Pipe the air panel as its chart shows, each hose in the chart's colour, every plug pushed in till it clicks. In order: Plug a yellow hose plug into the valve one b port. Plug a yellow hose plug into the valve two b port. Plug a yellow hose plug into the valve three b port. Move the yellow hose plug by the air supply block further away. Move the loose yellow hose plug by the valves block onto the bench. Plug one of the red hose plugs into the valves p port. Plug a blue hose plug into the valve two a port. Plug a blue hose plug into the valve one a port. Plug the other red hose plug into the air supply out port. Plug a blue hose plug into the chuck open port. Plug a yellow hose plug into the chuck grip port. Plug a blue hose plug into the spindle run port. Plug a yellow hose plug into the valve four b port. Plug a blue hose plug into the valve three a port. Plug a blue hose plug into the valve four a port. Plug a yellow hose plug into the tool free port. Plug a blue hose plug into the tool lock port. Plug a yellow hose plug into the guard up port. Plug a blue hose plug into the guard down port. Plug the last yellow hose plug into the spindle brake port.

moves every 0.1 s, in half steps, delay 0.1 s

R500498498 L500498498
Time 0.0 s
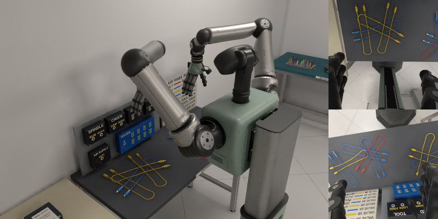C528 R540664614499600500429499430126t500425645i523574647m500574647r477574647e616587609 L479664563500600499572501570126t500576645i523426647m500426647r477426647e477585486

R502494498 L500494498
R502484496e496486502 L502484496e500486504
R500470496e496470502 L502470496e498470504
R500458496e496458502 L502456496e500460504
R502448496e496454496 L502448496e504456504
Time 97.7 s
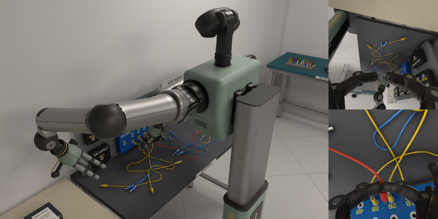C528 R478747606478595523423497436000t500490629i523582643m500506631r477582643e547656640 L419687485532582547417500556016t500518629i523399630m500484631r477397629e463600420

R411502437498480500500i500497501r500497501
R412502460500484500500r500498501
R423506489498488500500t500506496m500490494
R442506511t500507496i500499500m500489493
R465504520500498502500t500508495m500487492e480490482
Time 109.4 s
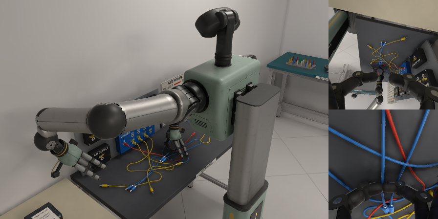C528 R508767613492598479575493435000t500491630i523593637m500504630r477593637e569653652 L419687485532582547417500556016t500518629i523399630m500484631r477397629e462600420

R507456507500508500500i500493504
R509452513500516500500i500493504r500496502
R510456517498524500500i500493504r500496502
R510458521498530500500i500494503r500496502
R510466519498528498500r500495503
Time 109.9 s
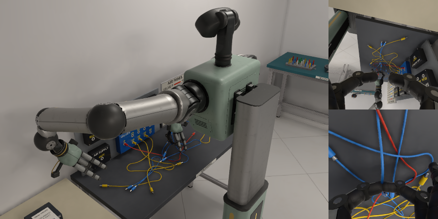C528 R509756617489597480565492424000t500491630i523582643m500504630r477586641e576647655 L419687485532582547417500556016t500518629i523399630m500484631r477397629e462600420

R508476515500520498500i500497501r500495502
R503484508500512500500i500497501r500496502
Rr500497501
Rr500497501
hold
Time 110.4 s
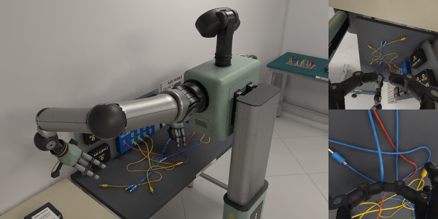C528 R510751619487597482554492416000t500491630i523577645m500504630r477580644e580645657 L419687485532582547417500556016t500518629i523399630m500484631r477397629e462600420

hold
hold
hold
hold
hold
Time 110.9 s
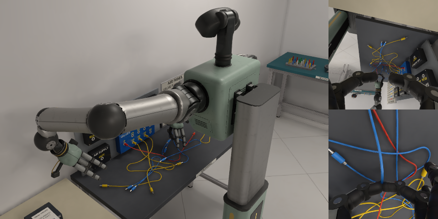C528 R510751619487597482554491417000t500491630i523577645m500504630r477577645e580645657 L419687485532582547417500556016t500518629i523399630m500484631r477397629e462600420

hold
hold
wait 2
R505494505500510500500
R507488511500522500500
R508482519498534500500
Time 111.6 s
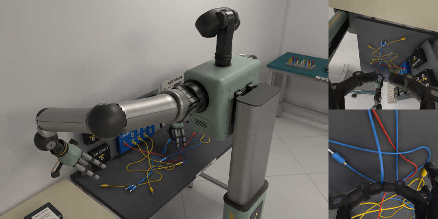C528 R510751620487597482552492415000t500491630i523577645m500504630r477577645e581645657 L419687485532582547417500556016t500518629i523399630m500484631r477397629e462600420

R509478527498546500500e528490505
R510478533498554500500e534488506
R512480536498556500500e534492504
R514482538498558500500e536492504
R514486538498556500500
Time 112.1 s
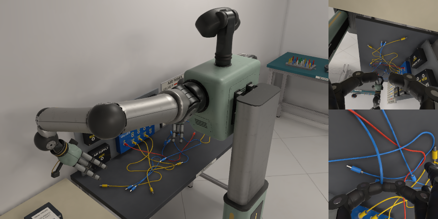C528 R512745628480597489506490401000t500491629i523577645m500504631r477578645e591642658 L419687485532582547417500556016t500518629i523399630m500484631r477397629e462600420

R518492538498556502500
R519496541498556502500
R519496543498556502500
R519498543498556500500
R519500544498558500500
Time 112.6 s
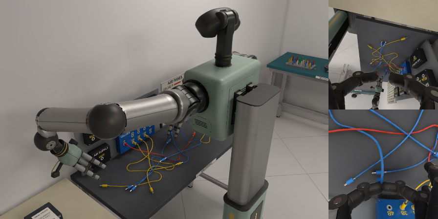C528 R516744638476597498460488409000t500491629i523577645m500504631r477578645e599642658 L419687485532582547417500556016t500518629i523399630m500484631r477397629e462600420

R521502545498556502500
R522502549500556502500
R524502553500558502500
R526504555500556502500e514494500
R525504559500556502500
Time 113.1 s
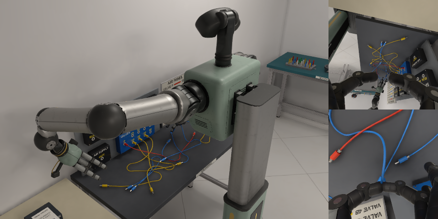C528 R521744652477597509419486444000t500491629i523577645m500504631r477578645e605643657 L419687485532582547417500556016t500518629i523399630m500484631r477397629e462600420

R525504559500554502500
R526508555500550502500
R521504545500540500500
R515504528500526500500
R509514509500512502500
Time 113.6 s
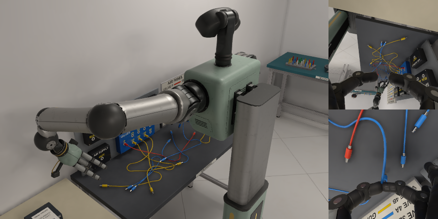C528 R527746667482597519402485487000t500491629i523577645m500504631r477578645e607643657 L419687485532582547417500556016t500518629i523399630m500484631r477397629e462600420

R506528499
R503536490502500502500
R502536484
R505536478500500502500
R505536474
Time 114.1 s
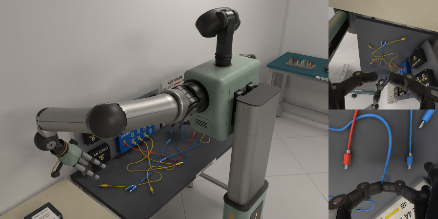C528 R528753667482596520402483493000t500491629i523577645m500504631r477578645e607646656 L419687485532582547417500556016t500518629i523399630m500484631r477397629e462600420

R505534472
R503532472
R503532474e486516496
R505534476e486514496
R502528480
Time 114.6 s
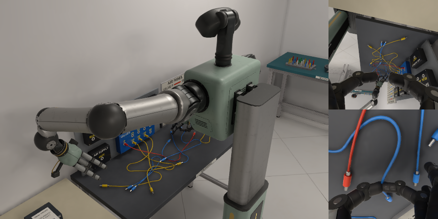C528 R529763660482596520402483493000t500491629i523577645m500504631r477578645e605651655 L419687485532582547417500556016t500518629i523399630m500484631r477397629e462600420

R504520486
R503512492
hold
hold
hold
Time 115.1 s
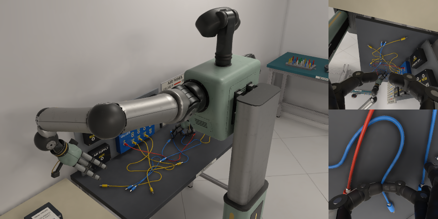C528 R529768656482596520402483493000t500491629i523577645m500504631r477578645e604654654 L419687485532582547417500556016t500518629i523399630m500484631r477397629e462600420

Rt500508494i500503499m500487491r500503499
Rt500502497i500512494m500497496r500511494
Rt500494500i500518490m500508499r500518490
Rt500491500i500514492m500512500r500514491
Rt500491500i500512491m500511500r500513491
